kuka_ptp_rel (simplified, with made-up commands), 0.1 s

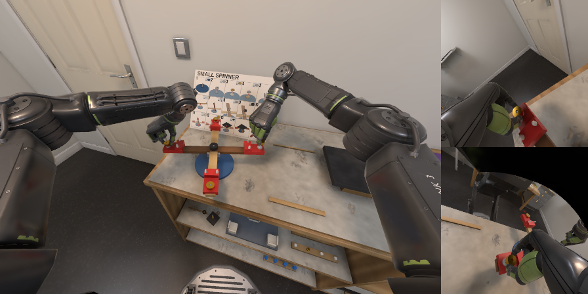R joints 95 18 -90 46 128 -108 -106, 525 -125 154, -1 1 -100, -78 63 1, 10, tips 16 29 124, 15 63 125, 6 45 63, -10 42 56, -22 42 51. L joints 102 32 -100 95 74 -114 134, 512 229 139, -1 2 -100, -22 -98 -2, 7, tips 15 -33 124, 15 -65 126, 7 -45 63, -10 -43 56, -22 -42 51. Torso joints 378. Base. Head 3 44. Camera 107 5 511, 72 4 -69, 5 -100 0

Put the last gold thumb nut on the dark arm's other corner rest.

R: PTP_REL {A1 -0.23, A2 0.11, A3 0.03, A4 0.24, A5 -0.13, A6 0.23, A7 -0.01}
R: GRIP(0.0)
L: GRIP(0.0)
